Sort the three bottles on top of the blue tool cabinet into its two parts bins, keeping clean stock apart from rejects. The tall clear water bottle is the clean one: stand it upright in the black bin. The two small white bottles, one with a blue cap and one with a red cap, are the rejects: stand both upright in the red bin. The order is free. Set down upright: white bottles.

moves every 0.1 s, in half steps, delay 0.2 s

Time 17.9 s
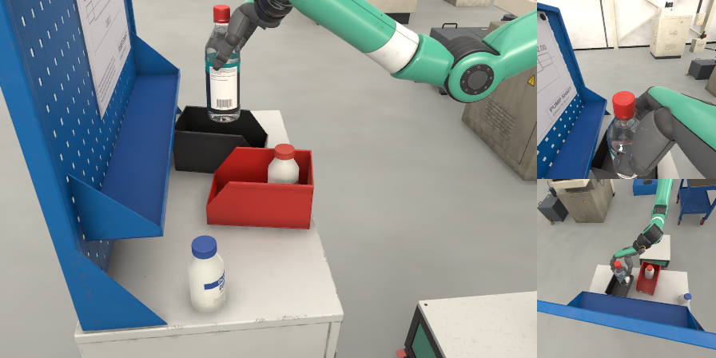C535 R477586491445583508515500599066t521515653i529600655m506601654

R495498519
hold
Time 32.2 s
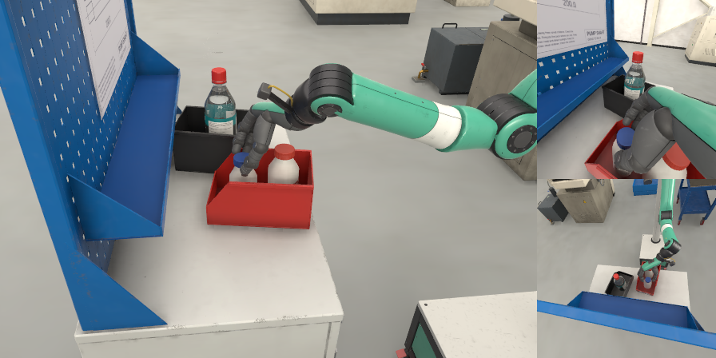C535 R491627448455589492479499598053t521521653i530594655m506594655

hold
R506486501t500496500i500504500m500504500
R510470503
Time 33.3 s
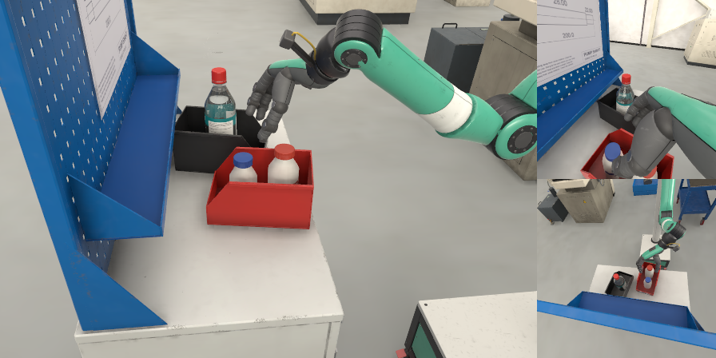C535 R501602450454589492479499598088t521504654i530613655m506613655

R506486501t500490498i499507499
R501494502i500504498
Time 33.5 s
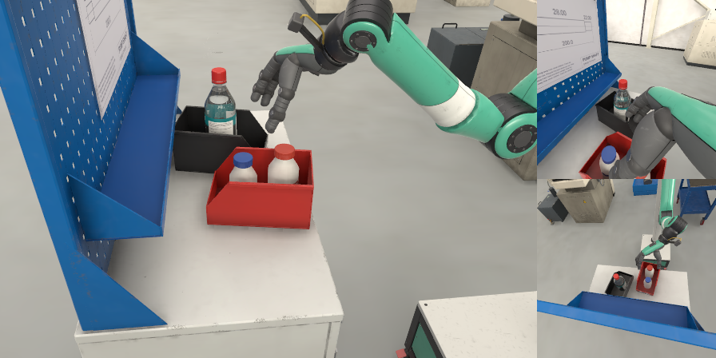C535 R503598450454589492479499598109t522494654i530625655m506624655

hold
R500500500
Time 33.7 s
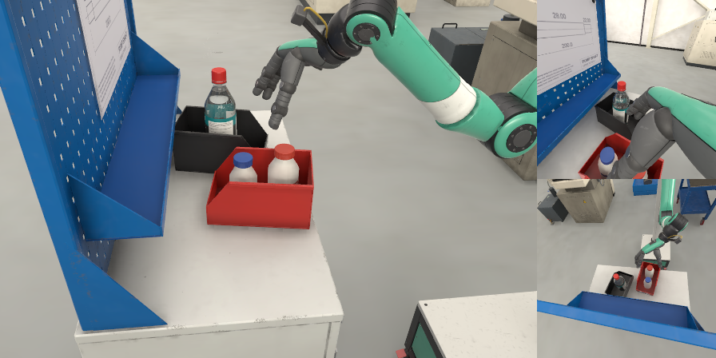C535 R504597451455589492479499598119t522489653i530627655m506629655

hold
hold
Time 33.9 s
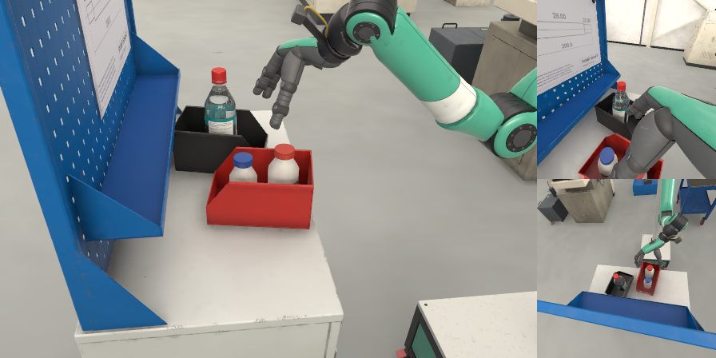C535 R504596451455589492479499598119t521486652i530625655m506630655

hold
hold
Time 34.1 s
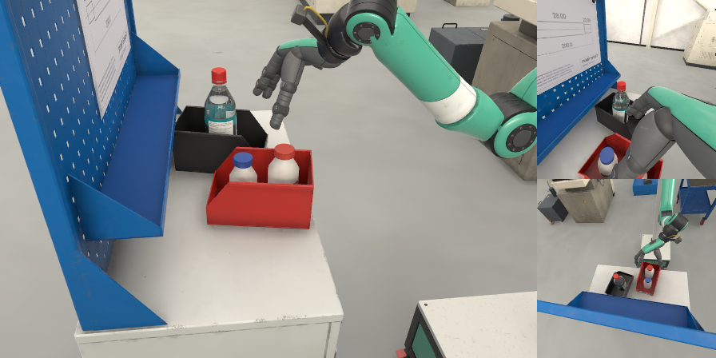C535 R504597451455589492479499598119t521486652i530625655m506630655

hold
hold
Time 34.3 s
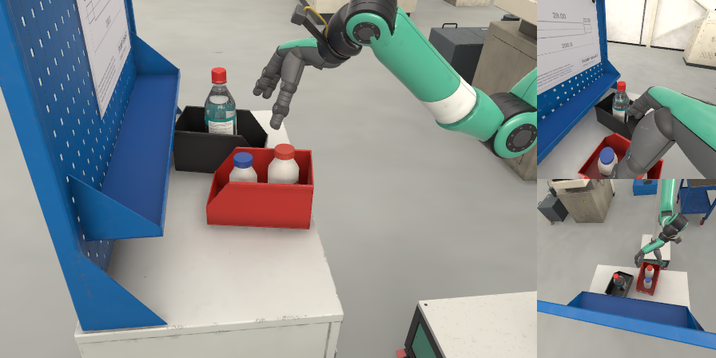C535 R504597451455589492479499598119t521486652i530625655m506630655

hold
hold
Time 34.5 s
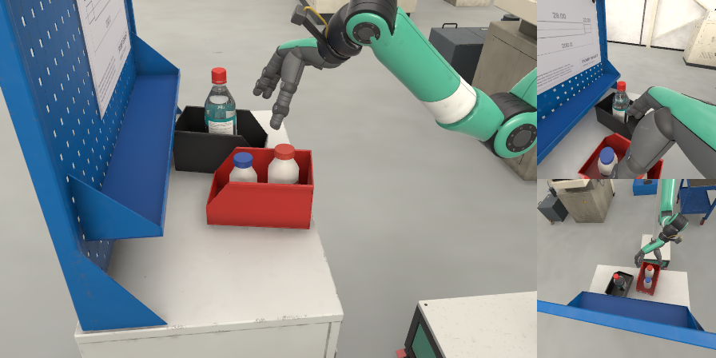C535 R504597451455589492479499598119t521486652i530625655m506630655

hold
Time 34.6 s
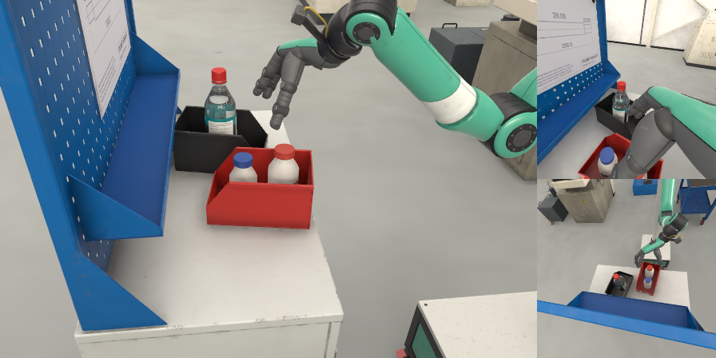C535 R504597451455589492479499598119t521486652i530625655m506630655

hold
hold
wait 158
done
